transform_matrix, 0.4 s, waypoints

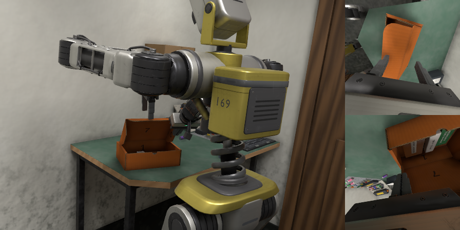R 376 -113 936, 71 -15 -68, 23 97 2, 2. L 420 4 1019, 18 -14 -97, 96 -18 21, 70. Base. Camera -542 572 1257, 79 -57 -21, -57 -82 8
right matrix: -0.661 0.234 0.713 0.376 0.177 0.972 -0.155 -0.113 -0.730 0.024 -0.683 0.936; gripper: 0.002
left matrix: 0.207 0.961 0.183 0.420 0.973 -0.183 -0.142 0.004 -0.103 0.207 -0.973 1.019; gripper: 0.070
base: 0.000 0.000 0.000

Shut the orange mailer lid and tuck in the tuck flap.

right matrix: -0.662 0.234 0.712 0.374 0.178 0.972 -0.154 -0.112 -0.728 0.024 -0.685 0.937; gripper: 0.026
left matrix: 0.215 0.959 0.183 0.419 0.971 -0.190 -0.144 0.004 -0.104 0.208 -0.973 1.011
